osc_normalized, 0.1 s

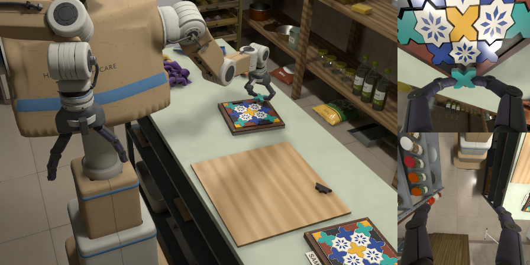R 400 -83 1239, 0 0 -100, 0 100 0, 126, tips 0 -74 146, 0 74 147. L -253 715 849, -14 21 -97, -81 -58 -1, 27, tips 0 23 130, 0 -21 130. Base. Camera 1169 -163 1843, -75 32 -58, 39 92 0

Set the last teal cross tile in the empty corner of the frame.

[0.000, 0.000, 0.000, 0.000, 0.000, 0.000, -1.00, 0.000, 0.000, 0.000, 0.000, 0.000, 0.000, -0.004, -0.001, -0.022, 0.000, 0.000, 0.000, 0.82, 0.000, 0.000, 0.000, 0.000, 0.000, 0.000, 0.000, 0.000, 0.000]
